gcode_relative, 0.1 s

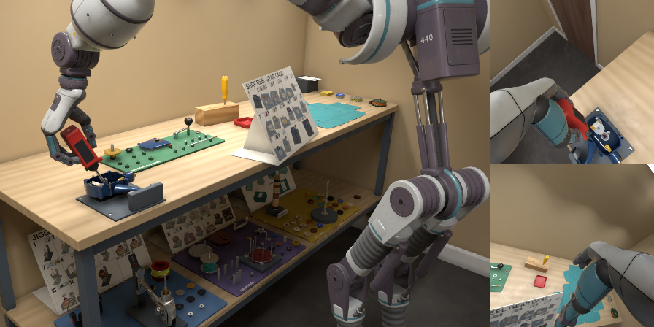R 597 68 567, 0 0 -100, 100 0 0, 119, tips 21 -14 152, 30 130 154, 6 130 155. L 249 871 171, 15 -44 -89, 23 -86 46, 36, tips 21 -29 153, 29 -85 154, 5 -86 154. Base. Camera -923 989 584, 83 -42 -37, -44 -90 3

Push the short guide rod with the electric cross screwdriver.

T2 G91 G1 X0.0 Y0.0 Z0.0 A0.0 B0.0 C0.0 S21.0
